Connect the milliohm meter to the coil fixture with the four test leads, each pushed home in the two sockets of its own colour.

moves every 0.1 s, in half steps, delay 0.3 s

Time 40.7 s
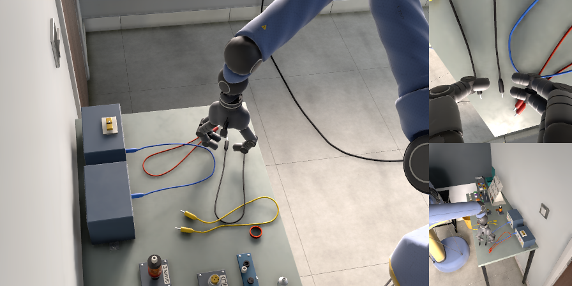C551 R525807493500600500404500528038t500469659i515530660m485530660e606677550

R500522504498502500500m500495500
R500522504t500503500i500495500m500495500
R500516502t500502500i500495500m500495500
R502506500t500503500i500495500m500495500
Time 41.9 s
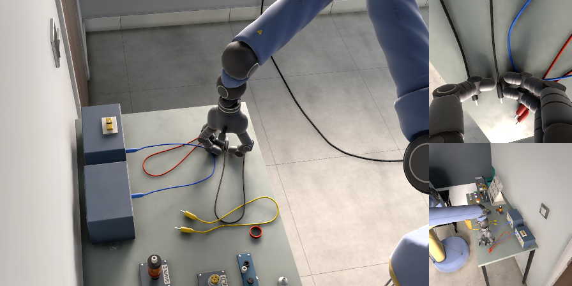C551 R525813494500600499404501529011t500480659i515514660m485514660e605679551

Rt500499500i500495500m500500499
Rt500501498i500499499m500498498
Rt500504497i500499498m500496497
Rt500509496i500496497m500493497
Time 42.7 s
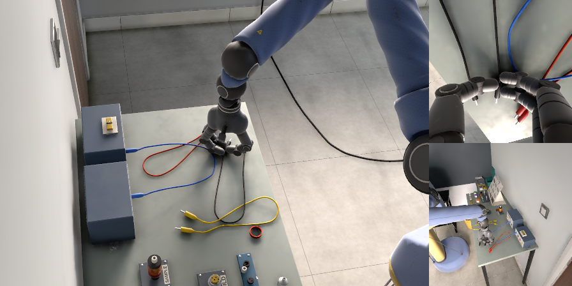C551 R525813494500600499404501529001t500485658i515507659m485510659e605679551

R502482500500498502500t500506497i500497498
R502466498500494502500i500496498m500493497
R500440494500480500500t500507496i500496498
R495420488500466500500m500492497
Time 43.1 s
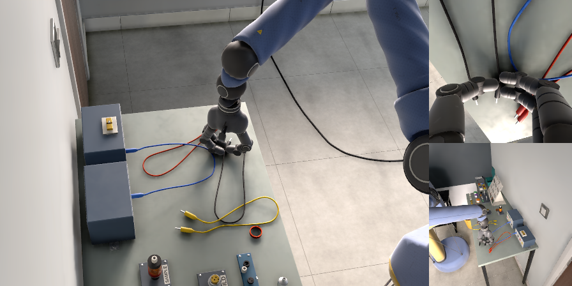C551 R525811494500600499404500529001t500485658i515507659m485510660e606679551

R487412479502452502500
R480416471504444502500i500496498
R468436462504438504500t500508496
R456458454506436508500
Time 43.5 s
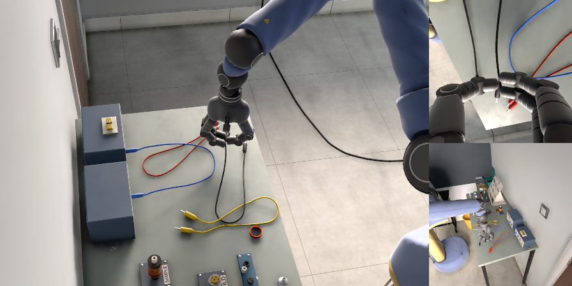C551 R523797492499600500400499506000t500485658i515506659m485510660e609672549

R449474453506434508500
R449484453506434506500e445502483
R452490454504434504500e447500481
R452494454504434502500e443502479
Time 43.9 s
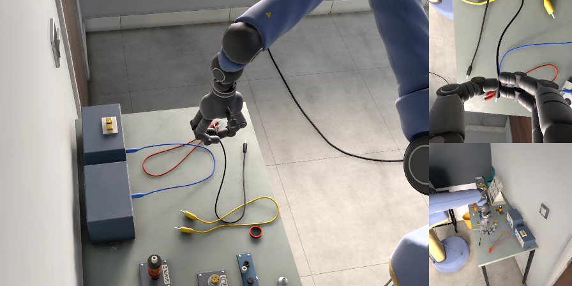C551 R515787483495600503408496461000t500485659i515506659m485510661e601670545

R450496457502434500500e443502477
R448498459502434500500
R446498461496436498500
R446500461488438495500
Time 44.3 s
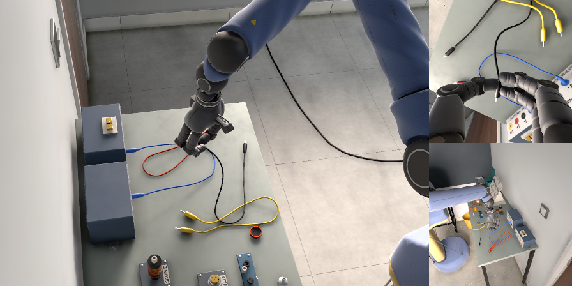C551 R503786474493600503437498422000t500485659i515506659m485510661e588669540

R448506463480442493500
R448512465474446493500
R452524468472448495500
R455538472472452497500
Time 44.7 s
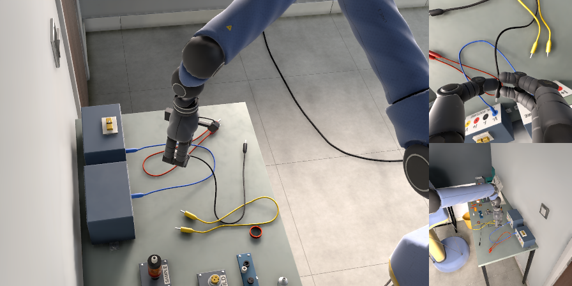C551 R492787465497600494478493403000t500485659i515506659m485510661e577670535

R457550476476458503500
R461554482480464507500
R469542490488476507500
R476524495496488504500
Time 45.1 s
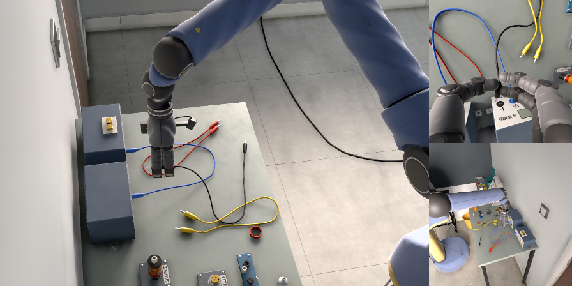C551 R481795459506597476512475404000t500485659i515506659m485510661e568678534

R486510497
R494502496
hold
R502498500
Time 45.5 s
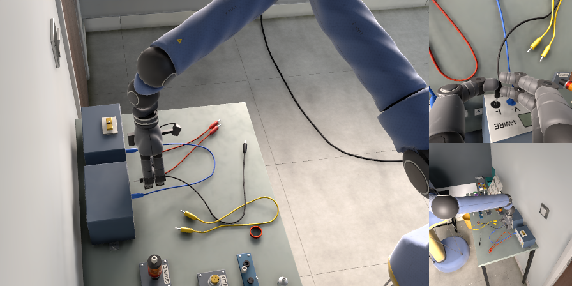C551 R475802457507596472525471408000t500485659i515506659m485510661e563681531

hold
hold
hold
R500500498498498504500
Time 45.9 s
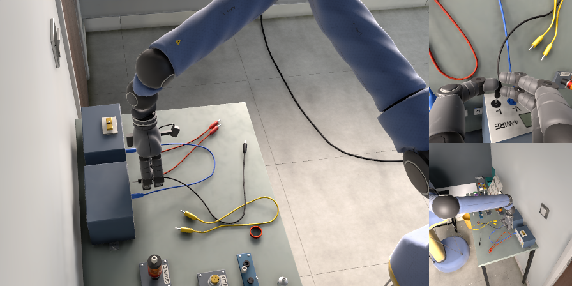C551 R475802457506596471524471408000t500485659i515506659m485510661e563681532

R498506498498496508500
R498506498498496508500e500508504
R498502498
R494498496500498502500
R492498496
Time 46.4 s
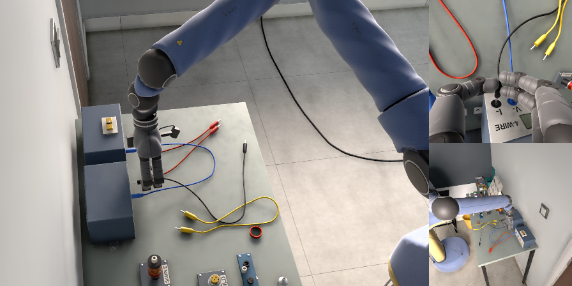C551 R474804457503596471527471408000t500485659i515506659m485510661e564682533

R490498497
R490496497
hold
hold
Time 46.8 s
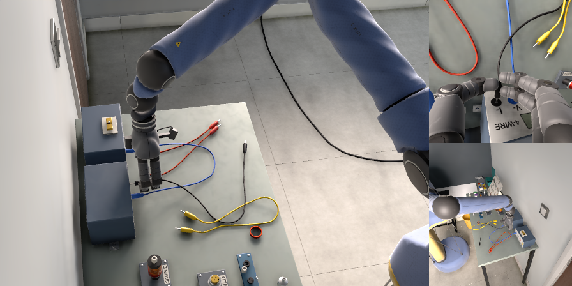C551 R472804456503596471529471409000t500485659i515506659m485510661e562682531

hold
R502496500500498502500t500512493i500492496m500488494
R500496500500494502500t500517489i500488493m500484491
R500496500500494502500t500518489
R500496500500494502500t500518488i500488493m500483491
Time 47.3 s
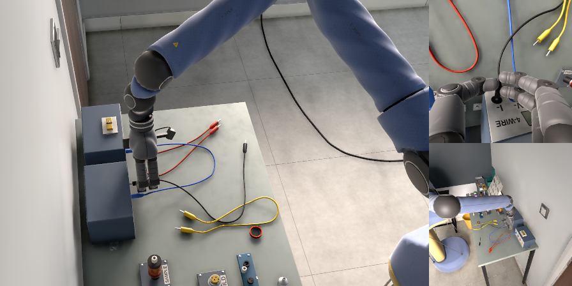C551 R471804456502596471529471409000t500485659i515506659m485510661e562681531

R498496498t500518488
R496496498
R494496496
R492496496t500517489i500490494m500484492
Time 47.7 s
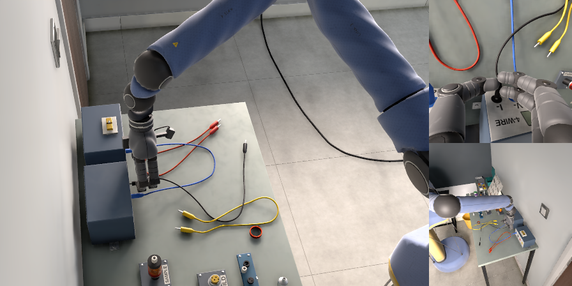C551 R470804457502596471533472410000t500486659i515504659m485509660e561681530

R490494497t500514491i500492495m500486493
R488494497t500512492i500494496m500487494
R486494497t500510494i500495497m500489495
R484494497t500508495i500497498m500491496
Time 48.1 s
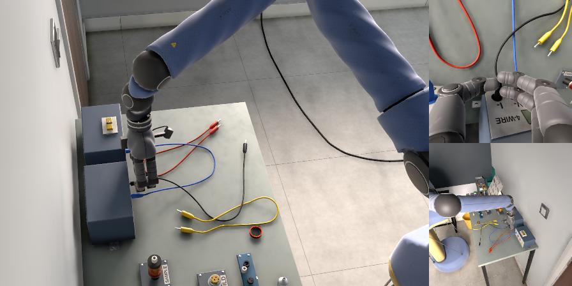C551 R469804456502596471533472410000t500487659i515503659m485510661e560680529

R484496497
R484496497
hold
Rt500509495i500494497m500489495
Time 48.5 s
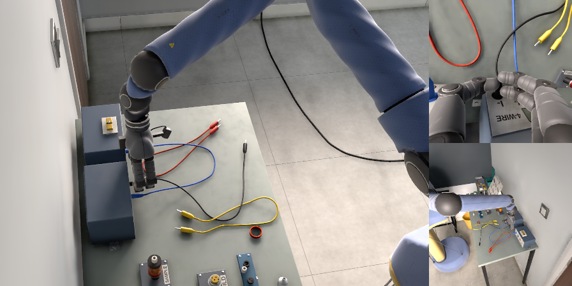C551 R468803456503596471533472410000t500486660i515505660m485510661e559680528

Rt500510494i500494496
hold
R490496497t500511493i500493495m500488494
R498496498
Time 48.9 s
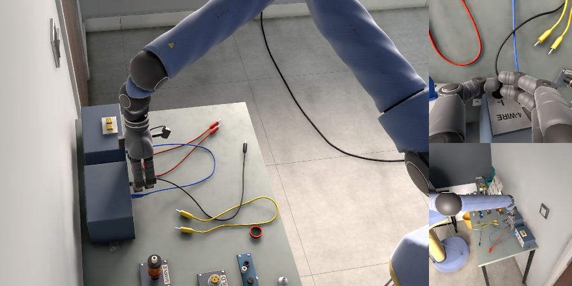C551 R468804456502596471533472410000t500487659i515505660m485510661e559680528

R506496498
R506496500t500512492i500492495m500487493
R506496500
hold
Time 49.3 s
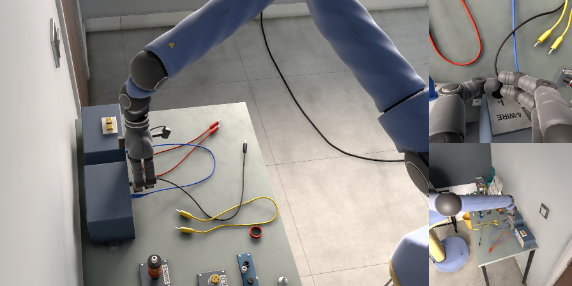C551 R468804456502596471533472410000t500487659i515505660m485510661e560680529

Rt500514492i500491495m500486493
hold
Rt500514490i500491494m500485492
hold
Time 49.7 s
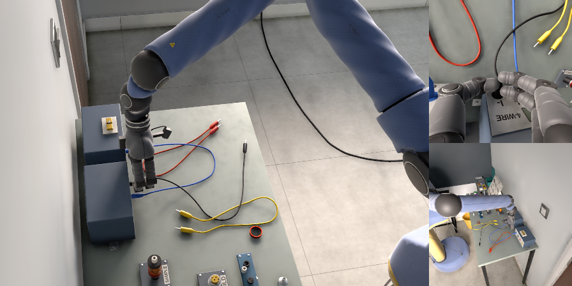C551 R468803456502596471533472410000t500487660i515504660m485510661e560680529

Rt500516490i500490494m500484492
Rt500515490
R504496498t500508493i500498496m500492494
R502496498t500495497i500513499m500507497
Rt500486498i500522500m500512498
Rt500484500i500521501m500514499
R502496500i500515501m500515501
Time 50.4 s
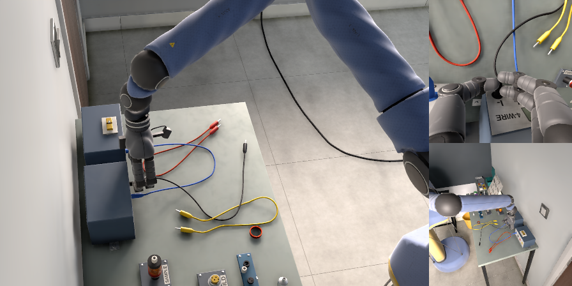C551 R468803456502596471533472410001t500485659i515507659m485510660e560680529

R504496500t500495501i500507501m500509501
R514492505
R527484511500504498500
R545474518504514496500e534524536
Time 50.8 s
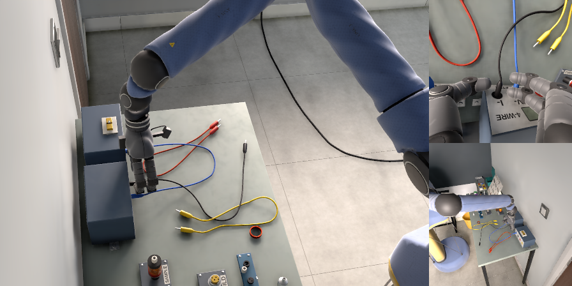C551 R468803456502596471533472410034t500470659i515527660m485527660e560680529

R559466523508522494500e544508534
R565460527516530493500e543478518
R567454527524536495500e536454500
R563454521530540498500
